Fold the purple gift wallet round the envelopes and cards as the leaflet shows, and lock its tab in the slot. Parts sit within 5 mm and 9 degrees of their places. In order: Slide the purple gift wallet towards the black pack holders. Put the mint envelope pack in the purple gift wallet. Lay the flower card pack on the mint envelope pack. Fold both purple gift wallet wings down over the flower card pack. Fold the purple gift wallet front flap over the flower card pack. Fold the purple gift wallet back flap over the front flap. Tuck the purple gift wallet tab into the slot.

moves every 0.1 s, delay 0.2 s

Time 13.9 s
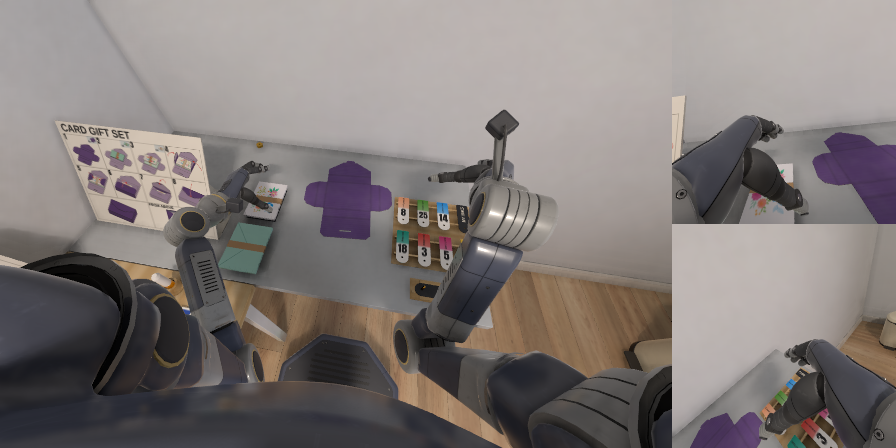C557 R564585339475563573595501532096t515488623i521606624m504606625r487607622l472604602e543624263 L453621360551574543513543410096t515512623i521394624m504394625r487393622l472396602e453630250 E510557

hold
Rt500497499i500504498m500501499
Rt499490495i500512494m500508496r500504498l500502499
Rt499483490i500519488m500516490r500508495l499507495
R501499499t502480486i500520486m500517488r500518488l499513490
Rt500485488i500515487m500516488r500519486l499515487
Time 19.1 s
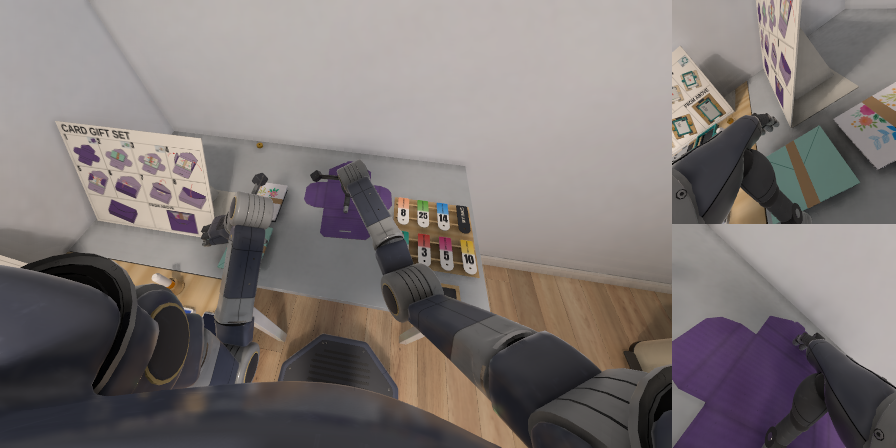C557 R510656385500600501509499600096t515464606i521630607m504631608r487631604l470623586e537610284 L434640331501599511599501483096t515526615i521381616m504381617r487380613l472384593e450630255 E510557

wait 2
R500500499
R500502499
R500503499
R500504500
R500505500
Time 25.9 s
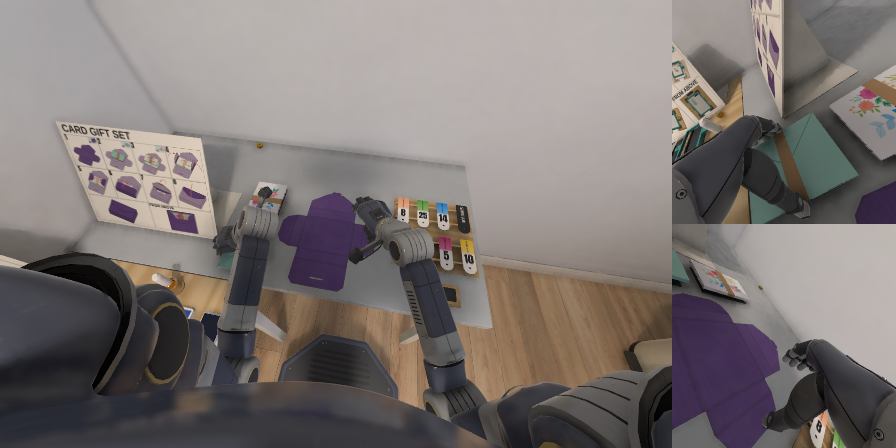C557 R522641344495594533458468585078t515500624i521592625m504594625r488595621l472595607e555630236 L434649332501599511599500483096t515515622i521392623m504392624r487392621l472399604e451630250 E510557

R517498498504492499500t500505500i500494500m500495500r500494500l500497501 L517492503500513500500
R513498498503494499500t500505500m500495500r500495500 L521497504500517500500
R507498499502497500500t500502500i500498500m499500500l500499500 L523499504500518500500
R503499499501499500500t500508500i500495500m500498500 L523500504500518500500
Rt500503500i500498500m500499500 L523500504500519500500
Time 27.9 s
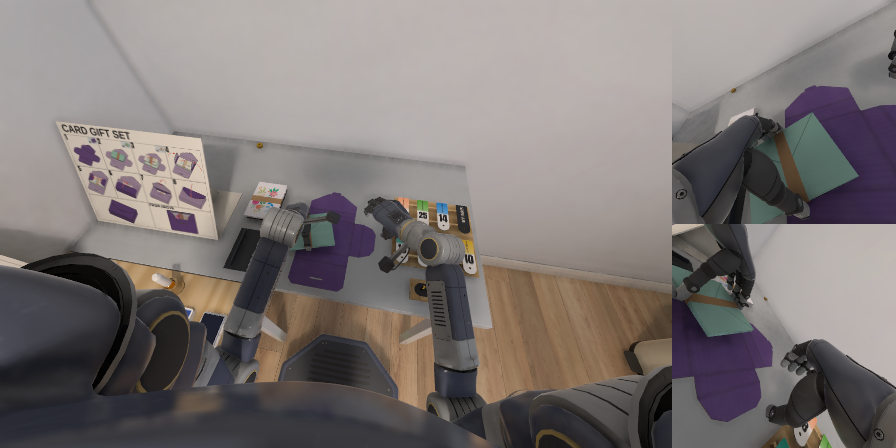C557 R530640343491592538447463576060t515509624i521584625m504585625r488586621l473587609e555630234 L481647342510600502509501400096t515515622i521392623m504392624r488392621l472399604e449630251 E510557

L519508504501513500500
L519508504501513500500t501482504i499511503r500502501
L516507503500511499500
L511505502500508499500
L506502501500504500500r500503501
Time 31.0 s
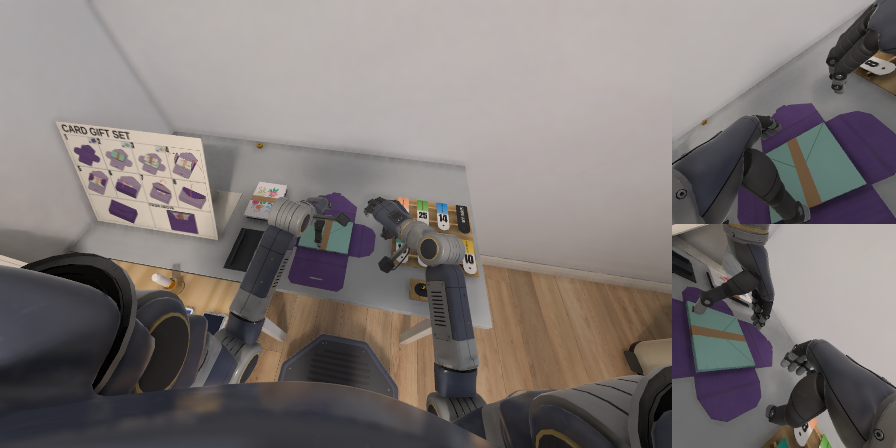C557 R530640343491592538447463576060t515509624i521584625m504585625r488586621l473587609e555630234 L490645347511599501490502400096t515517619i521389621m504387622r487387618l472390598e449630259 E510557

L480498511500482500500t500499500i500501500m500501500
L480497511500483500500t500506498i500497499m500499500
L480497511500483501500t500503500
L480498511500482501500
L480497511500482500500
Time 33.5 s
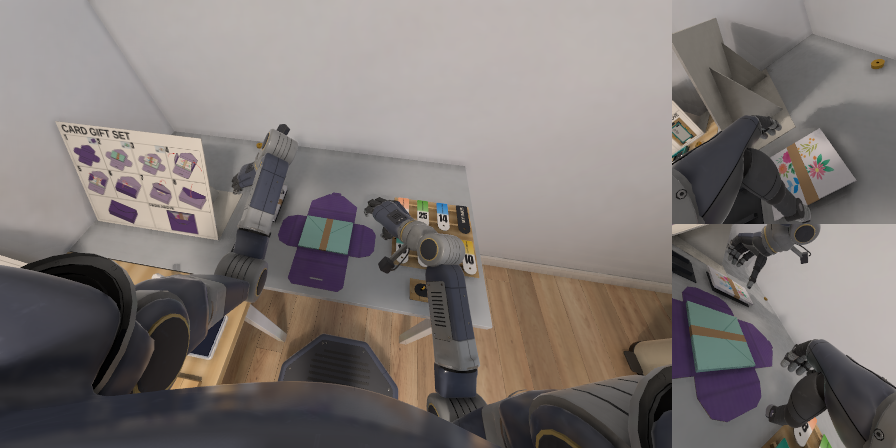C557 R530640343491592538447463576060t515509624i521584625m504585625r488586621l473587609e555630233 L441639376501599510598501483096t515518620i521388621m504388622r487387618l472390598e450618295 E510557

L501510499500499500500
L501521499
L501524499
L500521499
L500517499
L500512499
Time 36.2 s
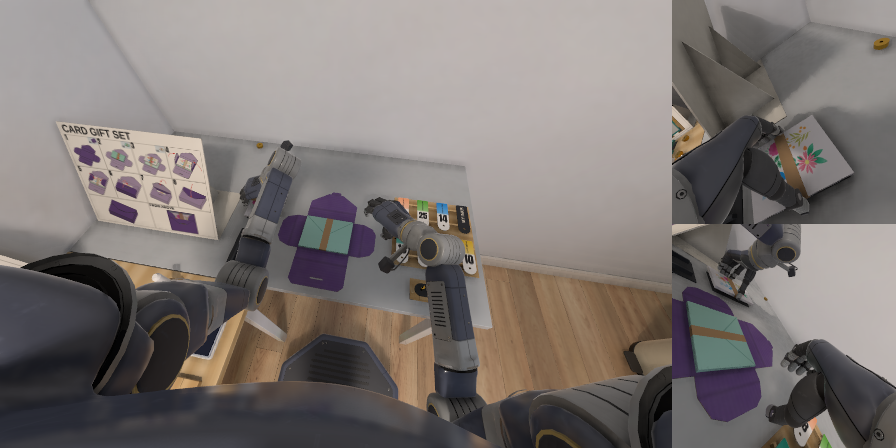C557 R530640343491592538447463576060t515509624i521584625m504585625r488586621l473587609e555630233 L441652376501599511599500484096t515512623i521397625m504397625r488397621l472402606e451620291 E510557

L508484494500508500500
L514491490500513500500
L518496488500517500500t500479504i500505501r500503501
L520498487500518500500
L520499487501518500500
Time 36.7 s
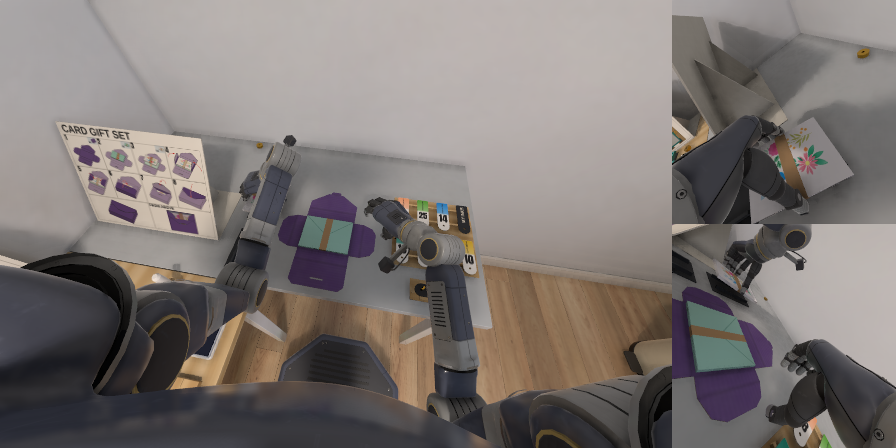C557 R530640343491592538447463576060t515509624i521584625m504585625r488586621l473587609e555630233 L446645373503599510595500468096t515512623i521397625m504398625r488397621l472402606e451623287 E510557

L520499488501518500500
L520499487500518500500
L520498487500518500500
L520498488500519500500
L519499488500519500500
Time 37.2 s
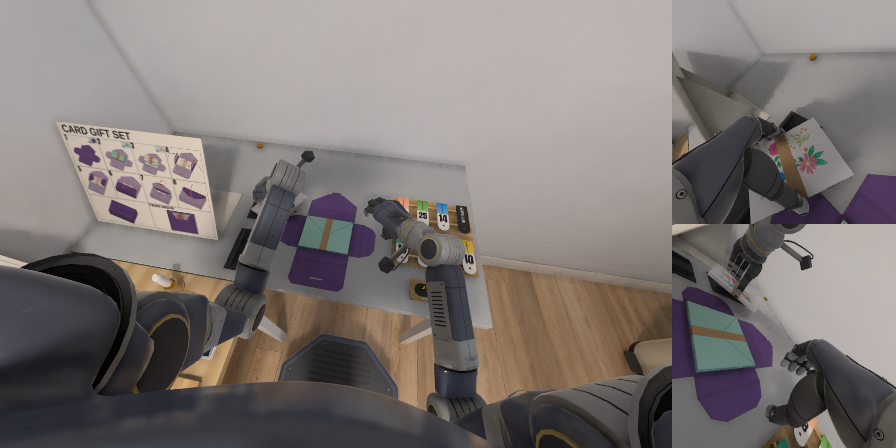C557 R530640343491592538447463576060t515509624i521584625m504585625r488586621l473587609e555630233 L457645366506599509578501438096t515512623i521398625m504398625r488397621l472402606e450627276 E510557

L519499487500518500500
L520499487500518500500i499503501r499503501
L520499487500518500500
L520498488500518500500
L520498488500518500500
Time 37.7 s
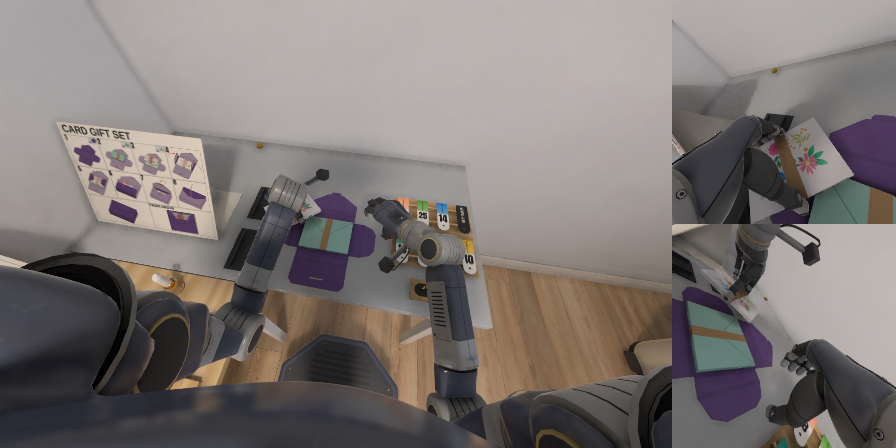C557 R530640343491592538447463576060t515509624i521584625m504585625r488586621l473587609e555630233 L469644360508599506551501414096t515512623i521397625m504397625r487397621l472402606e450629268 E510557

L520499487500518499500
L520501487500518499500
L519502488500517500500
L518504489500516500500
L517507489500515500500
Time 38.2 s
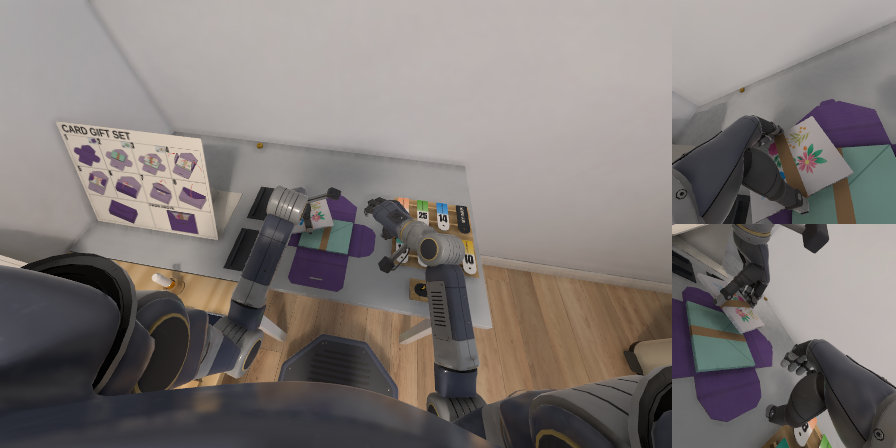C557 R530640343491592538447463576060t515509624i521584625m504585625r488586621l473587609e555630234 L480644353510599503519501402096t515511623i521396625m504397625r487397621l472402606e449630262 E510557

L517508489500514500500
L517508490500513500500
L517508490500513499500
L514506491500511499500
L510504493500508500500
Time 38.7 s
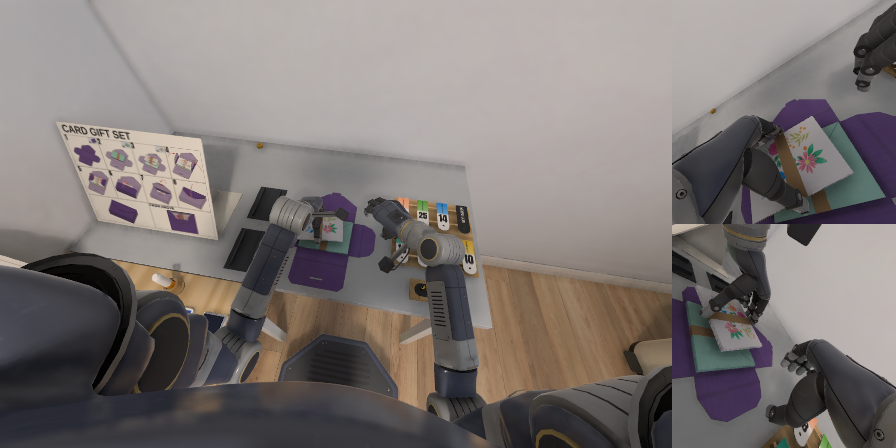C557 R530640343491592538447463576060t515509624i521584625m504585625r488586621l473587609e555630234 L490649348510599500491501400096t515511623i521396625m504397625r487397621l472402606e449630257 E510557

L505502496
hold
hold
Lt498479504m501510501r501503501
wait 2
L500499500
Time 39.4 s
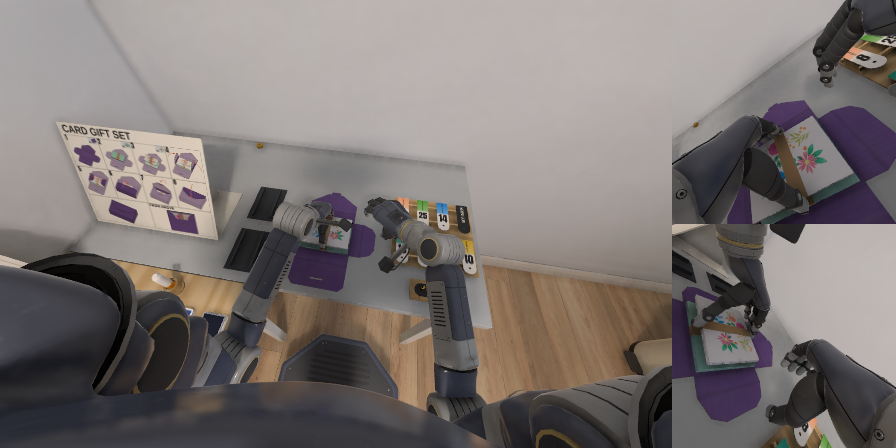C557 R530640343491592538447463576060t515509624i521584625m504585625r488586621l473587609e555630234 L493650345511599499482501402096t515511624i521396625m504397625r487396622l472402606e449630257 E510557

hold
hold
hold
L499502498501501500500
L499505498
L500506498
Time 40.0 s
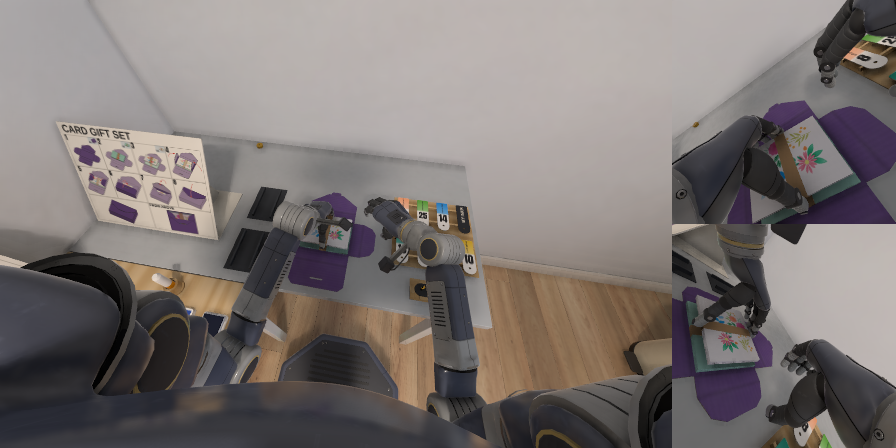C557 R530640343491592538447463576060t515509624i521584625m504585625r488586621l473587609e555630234 L493651345510599499481501402096t515511624i521396625m504396625r488396622l472402606e449630256 E510557

L500506497t499485503i500504501m500508500r500503501
Lt500495501i500501500m500503500r500501500
L500501499t500501500i500499500m500499500r500499500l500499500
Lt500501500i500497499m500497500r500497500l500498499
Lt500501499i500495498m500496500r500496499l500497499
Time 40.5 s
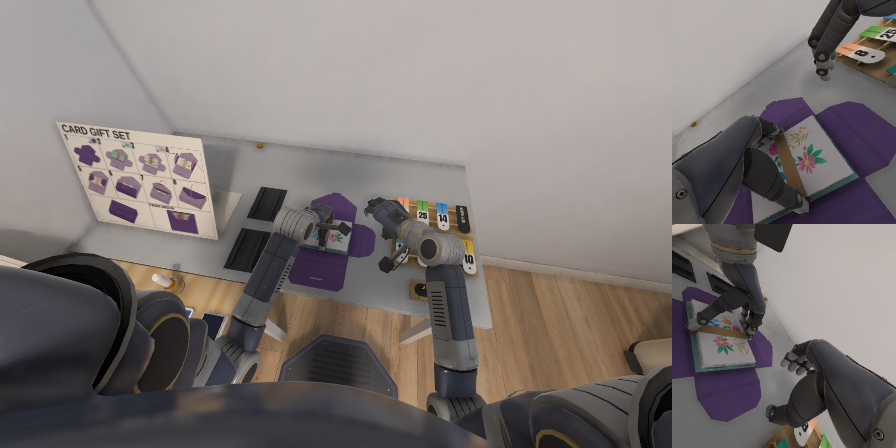C557 R530640343491592538447463576060t515509624i521584625m504585625r488586621l473587609e555630234 L493653345511599499481501402096t515513623i521396625m504396625r487396622l472402606e449630254 E510557

Lt500502499i500495498m500495499r500495498l500496498
Lt500503498i500495497m500496498l500493496
Lt500502499l500494496
Lt500500499l500494496
Lt500499500i500497498l500496497
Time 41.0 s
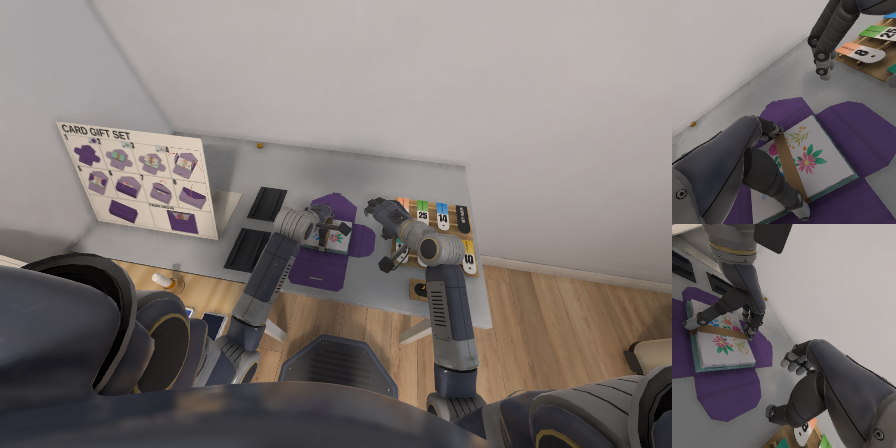C557 R530640343491592538447463576060t515509624i521584625m504585625r488586621l473587609e555630234 L493653345510599499481501402096t515517621i521393624m504390623r487390620l472396603e449630254 E510557

hold
Lt500499501l499498499
hold
hold
Ll500497498
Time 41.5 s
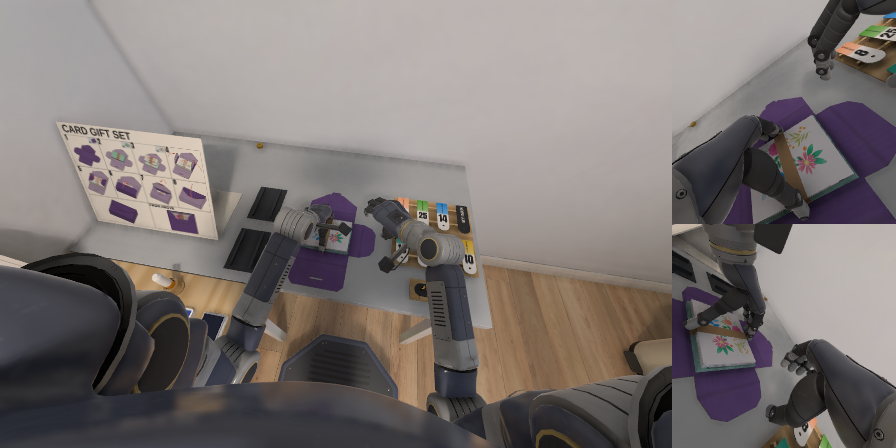C557 R530640343491592538447463576060t515509624i521584625m504585625r488586621l473587609e555630234 L493653345510599499481501402096t515515622i520394624m504390623r487390620l472394601e449630254 E510557

hold
Ll500499499
hold
L500497499
L500489499
L499481499500501500500i501496498m500501501l500501501
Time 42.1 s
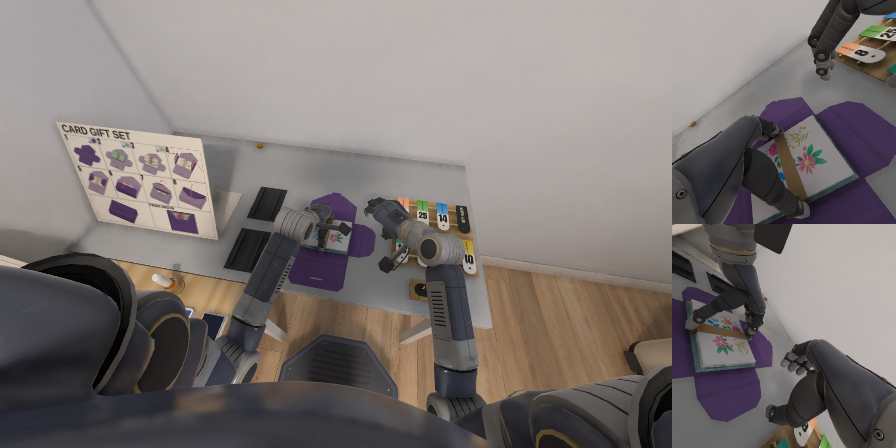C557 R530640343491592538447463576060t515509624i521584625m504585625r488586621l473587609e555630234 L493653345510599499481501402096t515516621i520394624m504390623r487390620l472392600e449630254 E510557

L498482500
L497487501502502500500t500498502i501499500m500502502r500502501l500503502
L495491502503505500500m500502501
L491494503504507500500t500495502i500502501m500504501r500503502l500504502
L487494505506510500500m500501500r500504501
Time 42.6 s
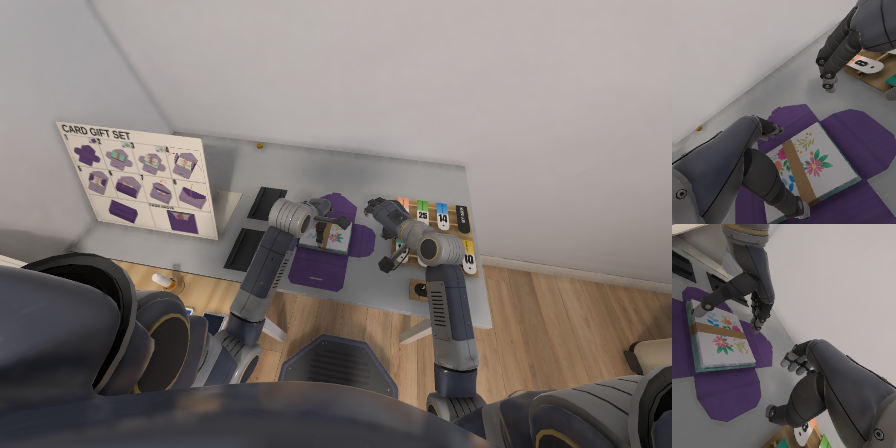C557 R530640343491592538447463576060t515509624i521584625m504585625r488586621l473587609e555630234 L492646345510599501478503403096t515515622i521394624m504391624r487391620l472394601e449630257 E510557

L483494506508512501500t500492502i500505502m500502500r500507501l500504502
L480494506509514501500t500496501m500506500l500500501
L479495506509514500500t500494501i500504501m500508501r500505500l500502502
L478495507510514500500t500496500i500502500r500505500l500504502
L478496507510514500500t500495500i500504499m500506500r500505500l501506503
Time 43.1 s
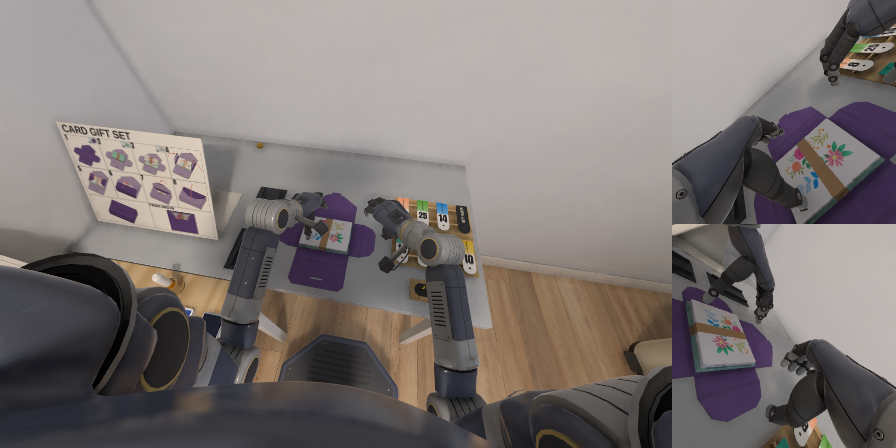C557 R530640343491592538447463576060t515509624i521584625m504585625r488586621l473587609e555630234 L484643349511599512457515411094t515507624i521400626m504397625r487398622l472398603e450630253 E510557

L477496506509515501500t500496500i500504499r500505500l500505502
L477497506509515501500t500496500i500504498m500504500r500505500l500504502
L478497505509513500500t500495500i500500499m500505500r500505500
R500501499 L481498504508511500500i500503500m500505500r500505500l500502501
R498507500 L484502504506509500500t500496500i500505500m500505500r500505500
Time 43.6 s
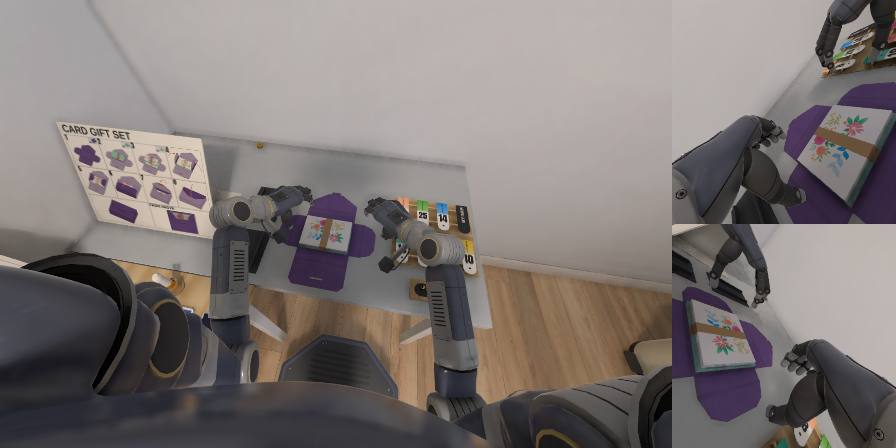C557 R530640343491592538447463576060t515509624i521584625m504585625r488586621l473587609e555630234 L471641354516595526435530430079t515500625i521408626m504405625r488406622l473408608e451630255 E510557

R496513502 L486507504505508500500t500498500i500501500m500501500r500505500l500503501
R496516502 L486514504504507500500t500492500i500503500m500502500r500504500l500503501
R496515502 L487519505503506499500t500496500i500504500m500505500r500503500l500503500
R497513501 L491517504502504499500t500496500i500504500l500502500
R499510500 L495513501501503500500i500500499m500501500
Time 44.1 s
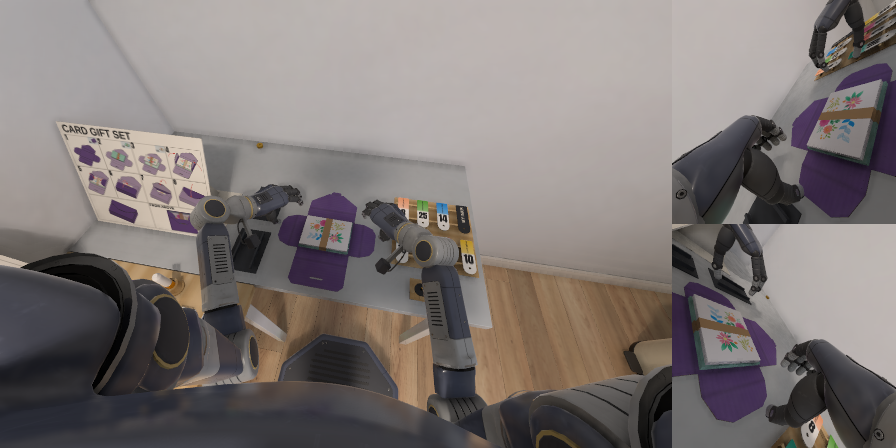C557 R528646344491592538447463576060t515509624i521584625m504585625r488586621l473587609e555630233 L463645357521592533425537445067t515493625i521411626m504410625r488413622l473411609e449630259 E510557

R500509499 L498510500t500493500i500502500m500501500
R500508499 L499509499t500501500i500501500
R500505499 L500505499t500501500
Lm500501500
hold
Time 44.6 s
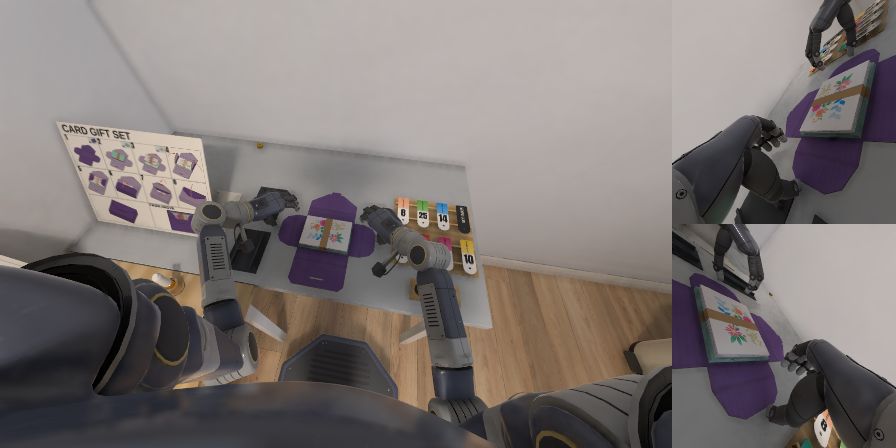C557 R528651345491592538447463576060t515509624i521584625m504585625r488586621l473587609e555630232 L461652358523592533423538448059t515489625i521415625m504414625r488414622l473413609e449630259 E510557

hold
Lt500501500
Rt500499500
L501500499
R500500500
hold
Rt500499500
hold
L501500499
R498500500 L503500498
R495501500 L505500498
R493501500 L506500498t501501500
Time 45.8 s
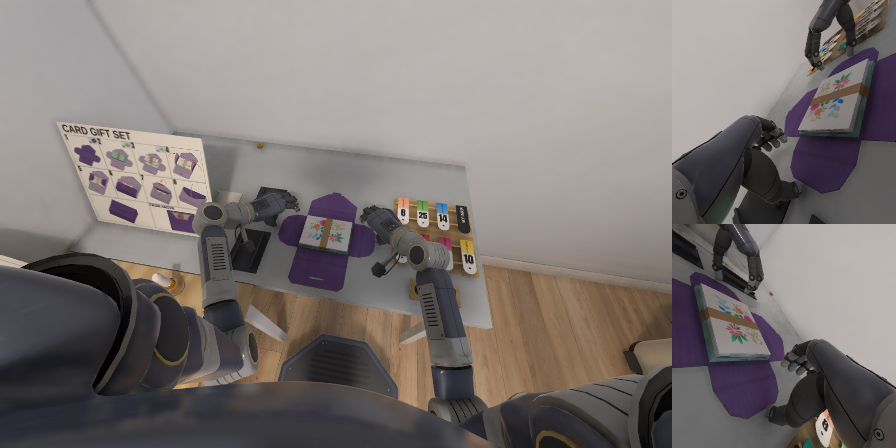C557 R528652345491592538447463576061t515509624i521584625m504585625r488586621l473587609e555630232 L461652358523592533423538448061t514491624i521415625m504415625r488414622l473413609e449630259 E510557

R494501500 L506500498
R496499500 L504498499
R497496500t503501500 L503496499t503500500
R498493500t504502500 L502493499t504498500
R498490499501500501500t505503500 L502491498
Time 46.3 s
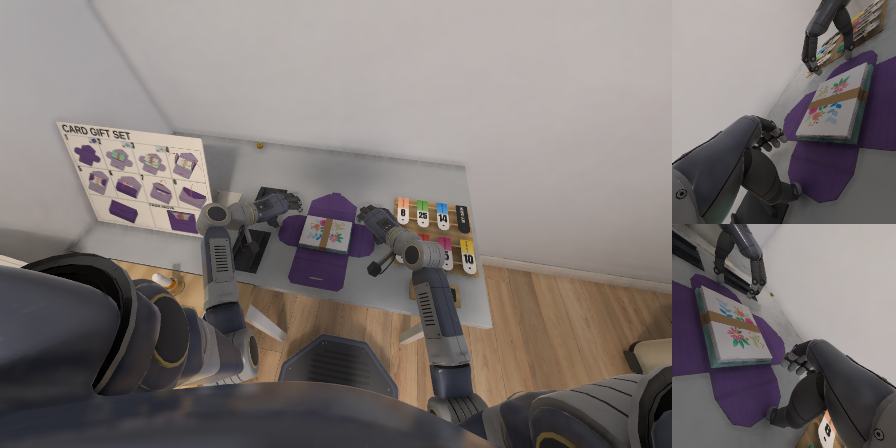C557 R525651346491592538447463576063t512506624i521584625m504585625r488586621l473587609e555630233 L464651357523592533423537448064t513494624i521415625m504415625r488414622l473413609e450630258 E510557

R496488499t506504501 L503488498t505496500
R494486500t506505501 L505486498t505495500
R491485501t506506501 L508485498t505494500
R490486501t507508501 L510487498t506493500
R494490500500500502500 L507491498499500498500
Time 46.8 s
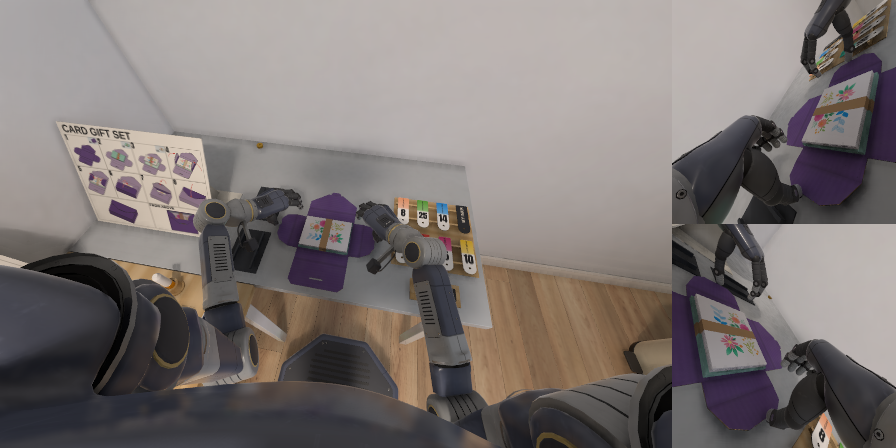C557 R524646346491592539447463576065t513504624i521584625m504585625r488586621l473587609e555630235 L465646357522592533423537448065t513495624i521415625m504415625r488414622l473413609e449630259 E510557

R499495500500500503500t506507500 L501495500498501497500t504494500
R507499501499498505500t505506500 L493499503497502496500t503496501
R513501501498497507500 L488500505497502494500e490499514
R513501500499497507500t500501500 L488501505497502494500t499500501
R511502499499498507500t496497499 L489502504497502495500t497503500
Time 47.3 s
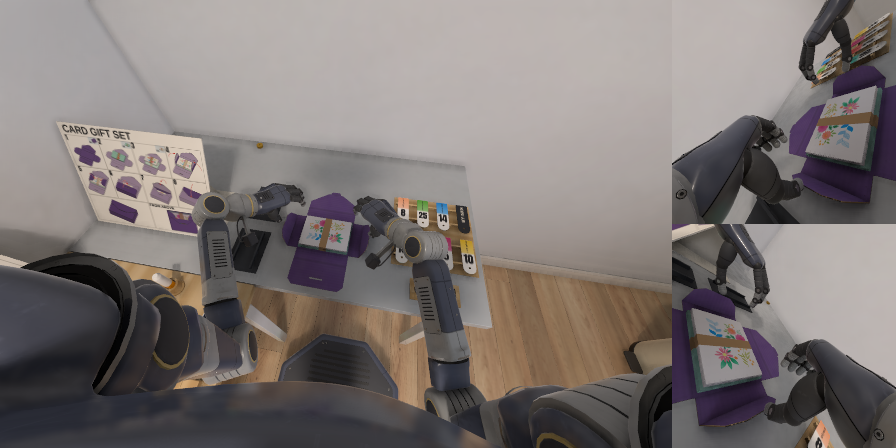C557 R524643347485592537447461576057t519513625i521584625m504585625r488586621l473587609e554630237 L465642357528592529424539449058t519488624i521415625m504415625r488414622l473413609e447630263 E510557

R509506501499498506500t495495499 L493506504497503495500t496504500
R508510503500498505500 L495510505497503495500
R507515504500498505500t498498500 L496515506498502495500
R506517504500498505500 L497518506498502496500
R504511503500499504500 L498511503
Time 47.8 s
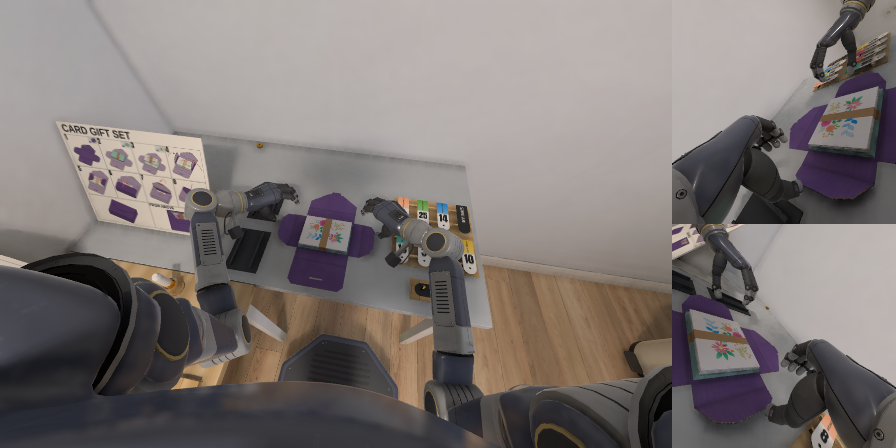C557 R528646347473590534449456574060t515509624i521584625m504585625r488586621l473587609e554630238 L461646360538590522426544450061t515491625i521415625m504415625r488414622l473413609e444628269 E510557

L500503500500500499500
R500500498500500500500 L500499499
L500499499
hold
hold
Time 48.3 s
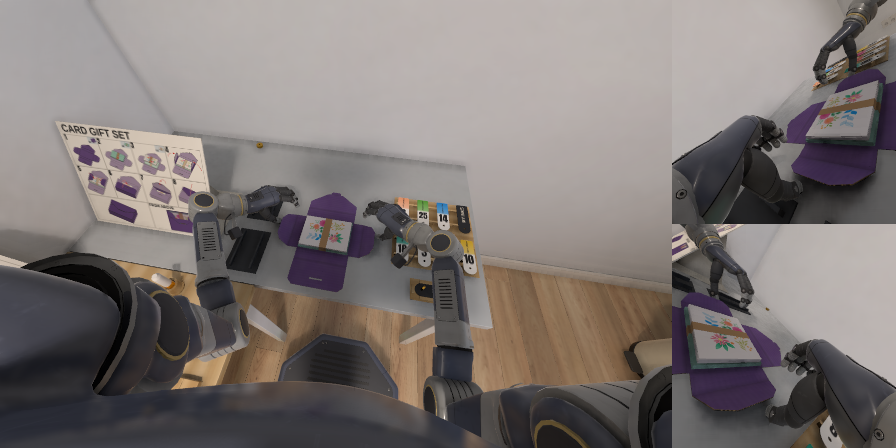C557 R529650348469589534450454573061t515509624i521584625m504585625r488586621l473587609e554630238 L461650361542589520426546450061t515491625i521415625m504415625r488414622l473413609e443628270 E510557

R491500501 L509500497
R482499503 L518499495
R479498503 L521499495
R482498502 L519498496
R485497502499500500500 L515496496499500501500
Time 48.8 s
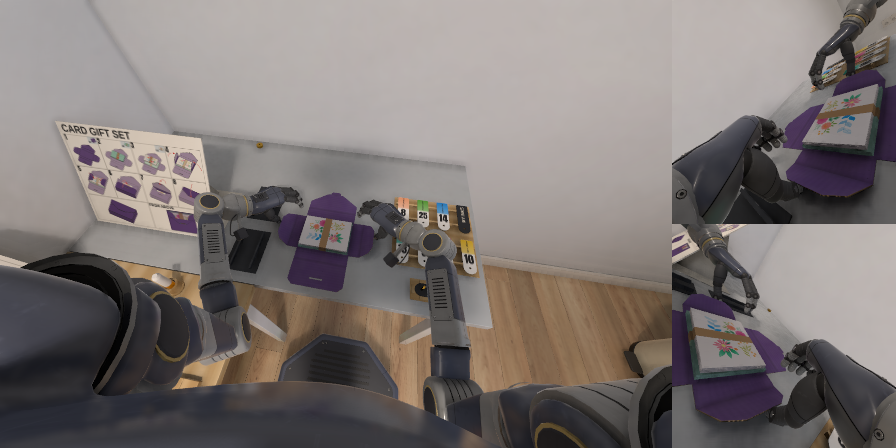C557 R523650350469589534450455574061t515509624i521584625m504585625r488586621l473587609e554630239 L467650360541589520426546450061t515491625i521415625m504415625r488414622l473413609e445629267 E510557

R489494502499500499500 L511494497498500502500
R491490502499502499500t501500500 L509491498499497501500t501500499
R490488501499504500500 L511488498500495500500
R487488502500507500500 L515488497500493500500
R484489503500508500500 L517489497499492500500t502498500
